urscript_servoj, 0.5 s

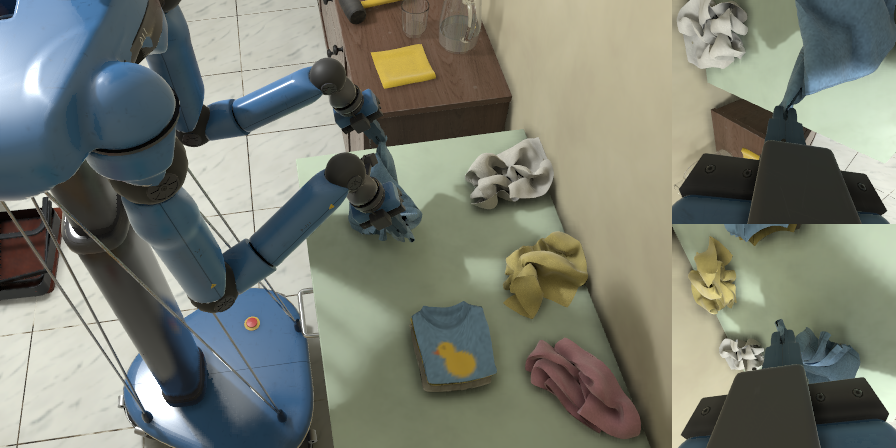R joints -27 -1 118 -12 -91 114, 478 -64 976, 47 0 -88, -88 0 -47, 4. L joints -4 -7 124 -2 -89 -86, 476 195 977, 47 0 -88, -88 0 -47, 4. Torso joints 765. Base. Camera 297 -898 2172, 4 58 -81, 99 -13 -5
servoj([-0.4746, -0.0236, 2.0542, -0.2131, -1.5858, 1.9887]) # right
rq_move(245) # right
servoj([-0.0737, -0.1226, 2.1618, -0.0390, -1.5539, -1.5038]) # left
rq_move(245) # left
set_torso([0.765])
set_base([0.000, 0.000, 0.0000])

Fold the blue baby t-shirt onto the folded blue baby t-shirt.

servoj([-0.3975, 0.1024, 1.7161, -0.1265, -1.5084, 1.9508]) # right
rq_move(254) # right
servoj([-0.0592, 0.0198, 1.8163, -0.0238, -1.5077, -1.5101]) # left
rq_move(254) # left
set_base([0.000, 0.000, 0.0003])
